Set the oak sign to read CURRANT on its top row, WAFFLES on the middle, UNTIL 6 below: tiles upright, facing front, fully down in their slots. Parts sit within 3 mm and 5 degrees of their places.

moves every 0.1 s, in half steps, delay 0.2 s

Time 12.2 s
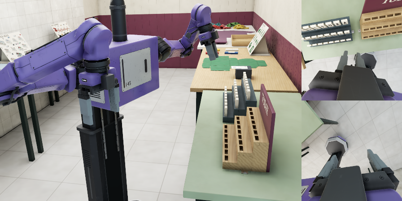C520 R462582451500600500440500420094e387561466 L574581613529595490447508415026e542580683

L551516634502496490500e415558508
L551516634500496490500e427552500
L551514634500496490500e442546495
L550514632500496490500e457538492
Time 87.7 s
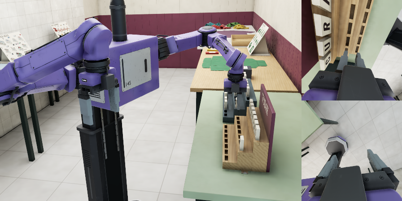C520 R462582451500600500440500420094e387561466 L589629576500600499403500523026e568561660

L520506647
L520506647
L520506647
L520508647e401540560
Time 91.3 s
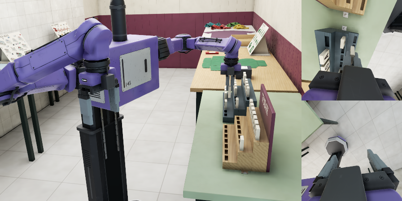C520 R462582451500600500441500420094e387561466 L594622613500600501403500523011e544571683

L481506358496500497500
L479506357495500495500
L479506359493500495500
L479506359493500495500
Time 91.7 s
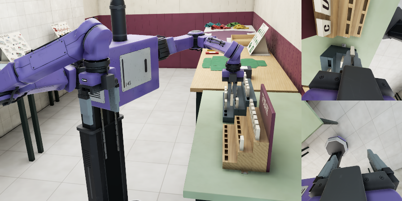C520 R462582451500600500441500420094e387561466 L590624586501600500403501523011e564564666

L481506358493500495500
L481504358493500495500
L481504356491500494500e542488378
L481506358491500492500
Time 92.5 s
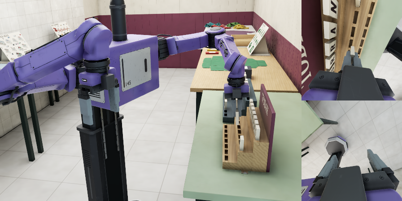C520 R462582451500600500440500420094e387561466 L583627539507600495403508523011e579557624

L487516398493500495500
L491518423
L495520454
L500520478
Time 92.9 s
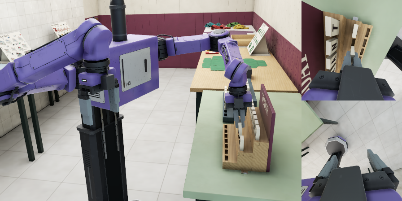C520 R462582450500600500441500420094e387561466 L580630520510599492403511522011e578559607

hold
L502506498
hold
hold
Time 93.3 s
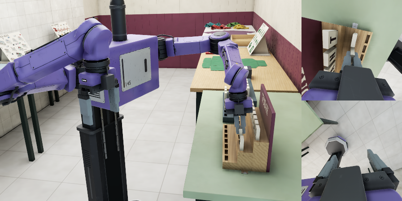C520 R462582451500600500441500420094e387561466 L580632517510599491403512522011e578560605

hold
L500500502
L500504502
L499508504
L497508506
L497506507
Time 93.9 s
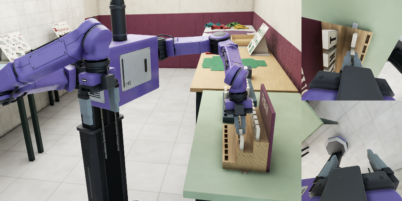C520 R462582451500600500440500420094e387561466 L580633518510599491403512522011e578561605

L497504506502500502500
L502506502507500507500
L504508499510500510500
L505510497510500510500
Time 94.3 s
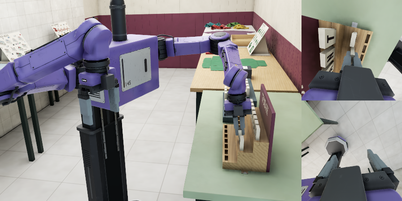C520 R462582451500600500440500420094e387561466 L580634518510599491403512522011e578561605

L505510497510500510500
L505508497508500510500
L505508497509500508500
L502510498505500505500
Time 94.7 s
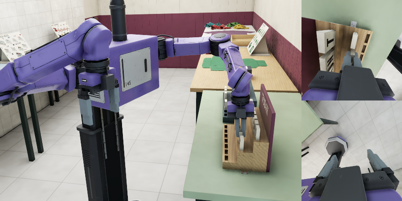C520 R462582451500600500440500420094e387561466 L581636518503600497403504523011e577562601

L502506498
Le500512498
hold
hold
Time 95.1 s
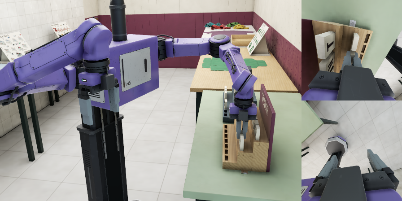C520 R462582451500600500441500420094e387561466 L581637517500600500403500523011e577563599

hold
L502500500500500500515
hold
hold
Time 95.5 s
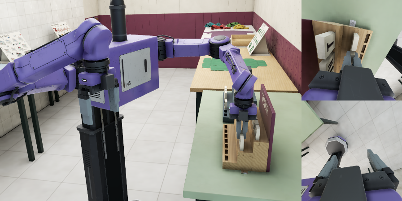C520 R462582451500600500441500420094e387561466 L581637517500600500403500523011e577564599

L500482500
L500458502
L506432522
L515418548
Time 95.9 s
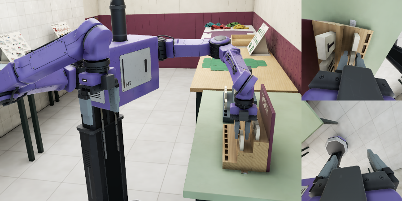C520 R462582451500600500441500420094e387561466 L581637517500600500403500523026e577564599

L527422583e513464588
L538436609e513476611
L544454629e508486626
L547468636e501498633
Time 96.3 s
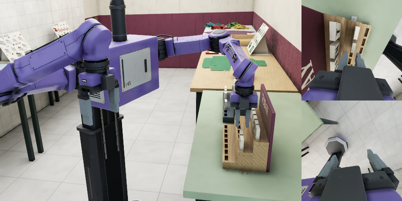C520 R461582450500600500440500420094e387561466 L584624526500600500403500523026e579556612

L546478639e491502631
L546484639e483514629
L546488641
L548488642
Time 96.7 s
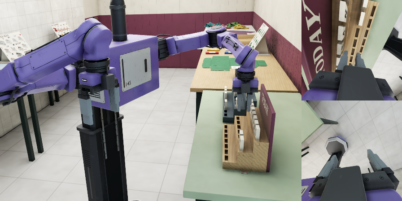C520 R462582451500600500440500420094e387561466 L592619548500600499403500523026e578556634

L548490642
L548490642
L546490641
L546490641
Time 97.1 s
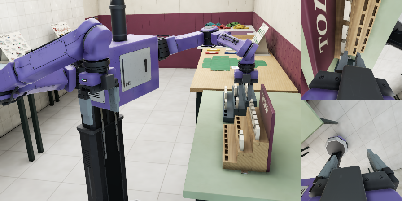C520 R462582451500600500441500420094e387561466 L598617569500600499403500523026e573558649

L546490641
L548488642
L548490642
L548490642
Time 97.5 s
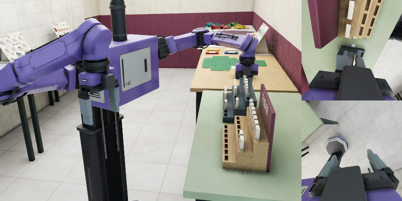C520 R462582451500600500440500420094e387561466 L606616592500600499403500523026e564562665

L548490642
L548490642
L548494642
L546500641
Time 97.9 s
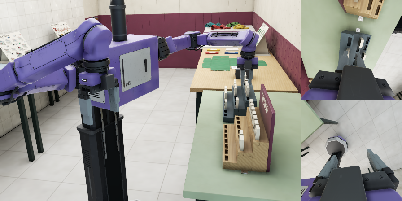C520 R462582451500600500440500420094e387561466 L615614618500600499403500523026e554568676

L545512635
L541524624
L532540598
L522552565502500498500
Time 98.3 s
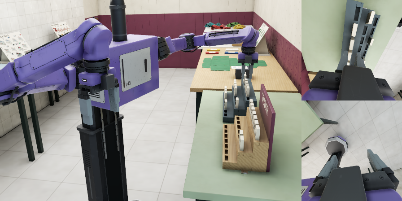C520 R462582451500600500441500420094e387561466 L622614638500600499403500523026e550570679

L512554535
L505544515
L501528504
hold
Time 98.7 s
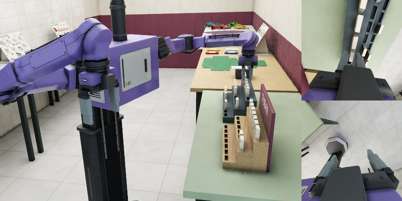C520 R462582451500600500440500420094e387561466 L626622651500600500403500523026e548571680

hold
hold
L500498500500500500474
hold
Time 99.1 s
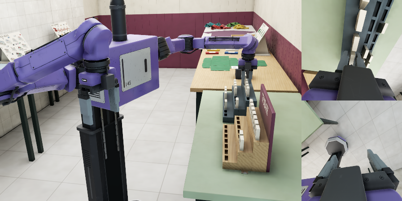C520 R462582451500600500440500420094e387561466 L626626652500600500403500523026e548572681

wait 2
L500496500
L500480500
L500458500
L499424496
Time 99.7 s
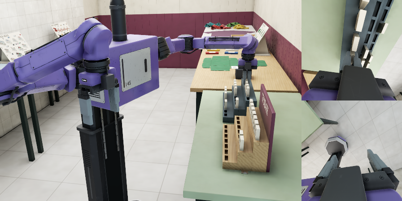C520 R462582451500600500441500420094e387561466 L626626652500600500403500523011e548572681

L498398491
L489384471
L480388447
L468420414
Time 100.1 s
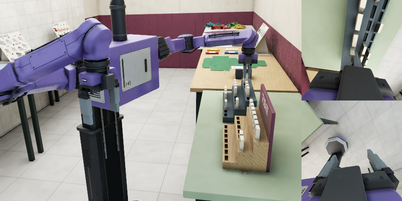C520 R462582451500600500440500420094e387561466 L626616651501600500403501523011e548571680

L458464390
L454500373
L453522366
L451530364
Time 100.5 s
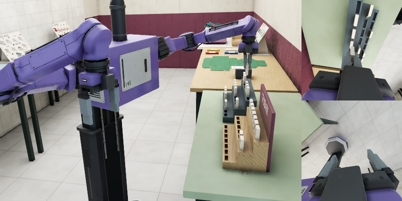C520 R462582451500600500440500420094e387561466 L621601637501600500403501523011e552568678

L451532366
L449532366
L449532366498500500500
L449532364496500499500e548484452
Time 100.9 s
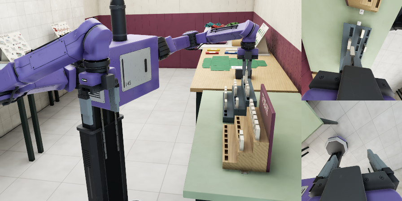C520 R462582451500600500441500420094e387561466 L613606615500600501403500523011e557565673

L451532364494500497500
L451534364494500497500
L451532364493500495500
L451532364493500495500
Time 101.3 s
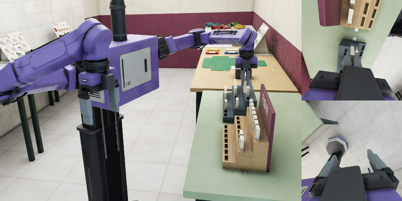C520 R462582451500600500441500420094e387561466 L606611595501600500403501523011e563563667

L451532364493500495500
L451532364493500495500e544492409
L451534364493502495500e542500400
L451534364493502495500e537504395
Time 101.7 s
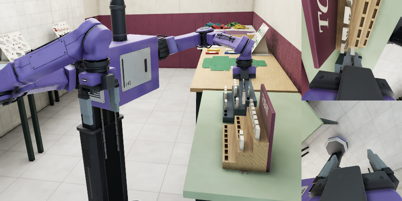C520 R462582451500600500440500420094e387561466 L597617570505600497403505523011e573559650

L451534364493500495500e531500386
L454536371493500495500e522502386
L456536379493500495500e515508393
L463536399e508512408
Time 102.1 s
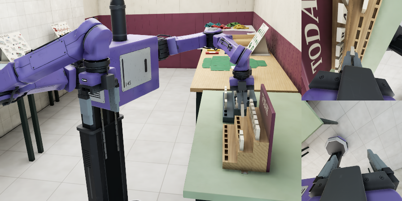C520 R462582451500600500440500420094e387561466 L590623547508600494403509523011e579559631

L471534421494500497500e504516427
L481532449
L491526474
L498518491
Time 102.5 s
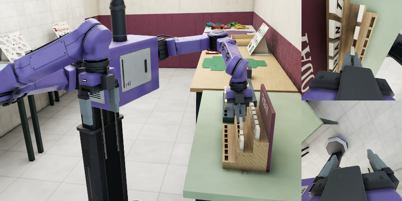C520 R462582450500600500441500420094e387561466 L584629531510599492403512523011e580561618

L498510498
hold
L500500500
hold
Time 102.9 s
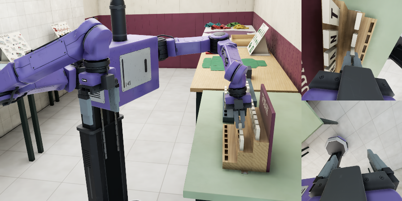C520 R462582451500600500441500420094e387561466 L583632529510599491403512523011e580562617

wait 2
L500502502
L500508502
L497508506
L495506507
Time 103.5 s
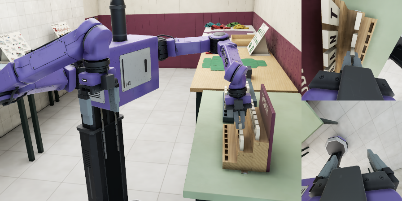C520 R462582451500600500440500420094e387561466 L583633529510599491403512523011e580562617

L497504507502500502500
L500506502505500505500
L502510500509500508500
L504512499510500510500
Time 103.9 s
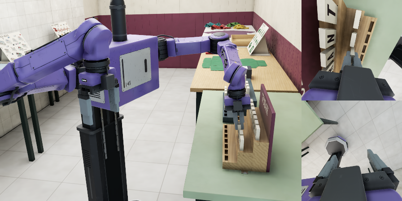C520 R461582451500600500440500420094e387561466 L583634530509599491403511523011e580563617

L505512497512500511500
L505510497512500511500
L505510497509500508500
L502508498505500507500
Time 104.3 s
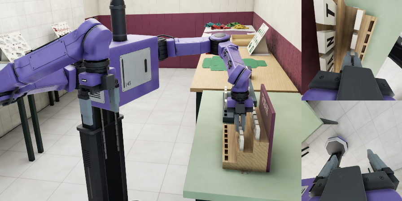C520 R462582451500600500440500420094e387561466 L583636529503600497403504523011e580563613

L502506498
hold
hold
hold
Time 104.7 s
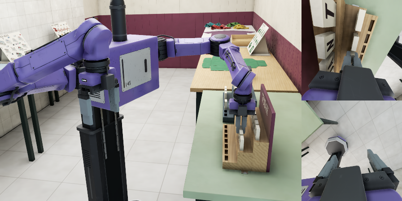C520 R462582451500600500441500420094e387561466 L584637529500600500403500523011e579564611

L500498500500500500515
hold
hold
L500498500
L500488502
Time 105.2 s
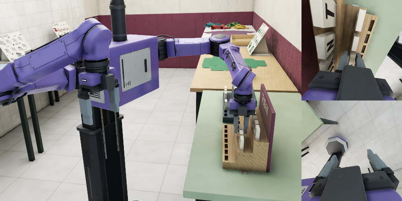C520 R462582451500600500441500420094e387561466 L584638529500600500403500523026e579564611

L502466502e500492508
L505442515e502480523
L515422540e502470543
L523420570e501466569
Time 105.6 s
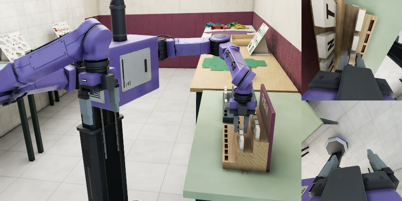C520 R462582451500600500441500420094e387561466 L584635529500600499403500523026e579563612

L535430594e498478593
L539448612502500500500
L544464621
L543476625
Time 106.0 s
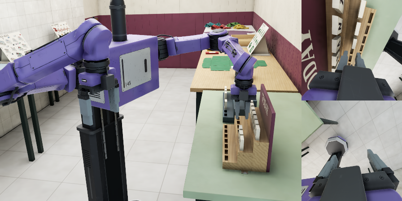C520 R462582451500600500440500420094e387561466 L588622540500600499403500523026e579558626

L543482625
L543486625e467514608
L544488627e464522599
L544488627
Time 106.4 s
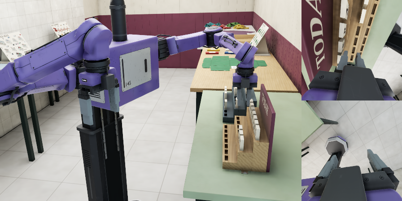C520 R462582451500600500441500420094e387561466 L595618560500600499403500523026e575558645

L546488627
L544490627
L544488627
L544488627
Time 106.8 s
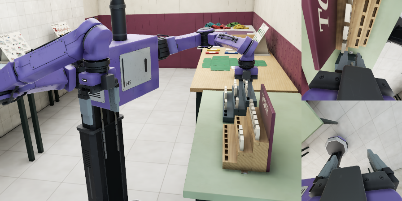C520 R462582451500600500441500420094e387561466 L602617579500600499403500523026e570561657

L544488627
L544490627
L544490627
L544492627
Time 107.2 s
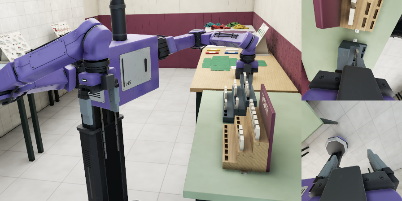C520 R462582451500600500441500420094e387561466 L610615602500600499403500523026e559565671

L543496625
L543506623
L542518618
L535534601
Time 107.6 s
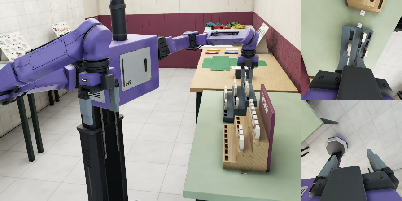C520 R462582451500600500440500420094e387561466 L617614623500600499403500523026e552568677

L525548572
L514554542
L507546518
L503532505
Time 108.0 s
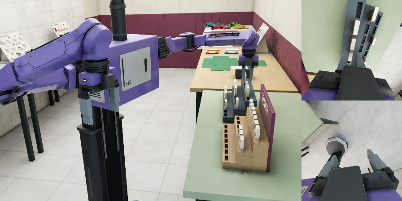C520 R462582451500600500441500420094e387561466 L623620639500600499403500523026e549569679

L500516500
hold
hold
hold
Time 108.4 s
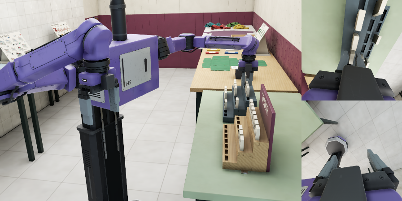C520 R462582451500600500440500420094e387561466 L623625641500600500403500523026e549570680

L500498500500500500474
hold
hold
hold
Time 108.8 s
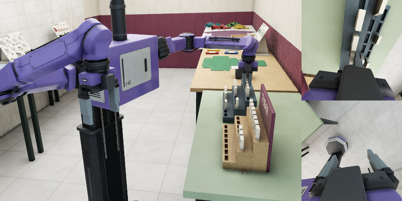C520 R462582451500600500441500420094e387561466 L623626641500600500403500523011e549570680

L500494500
L500476500
L500452500
L499418496
L494394489
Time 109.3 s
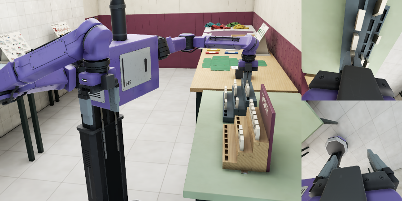C520 R462582451500600500441500420094e387561466 L623623641500600500403500523011e549570680

L485386464
L475394438
L464434405
L455478385
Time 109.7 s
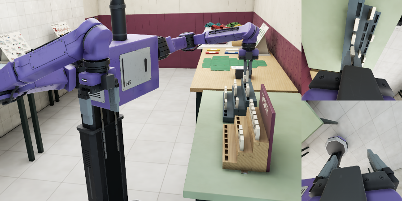C520 R462582451500600500440500420094e387561466 L622605636501600500403501523011e551568678

L450514372
L448532368
L448536368
L448538368498500500500
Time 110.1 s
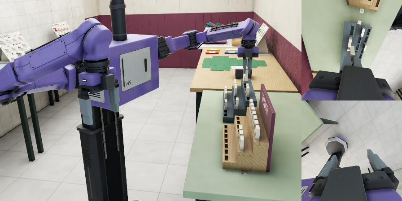C520 R462582451500600500440500420094e387561466 L615604619500600501403500523011e554566676

L449538366496500497500e546492452
L449540366494500497500
L449540366493500495500
L449538366493500495500
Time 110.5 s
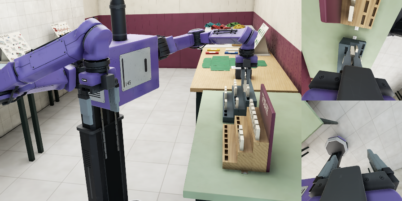C520 R462582451500600500440500420094e387561466 L607610597501600500403501523011e561563669

L449538366491502494500
L449538366491502494500e547496415
L449540364491500492500e544498409
L451540366491500492500e541506404
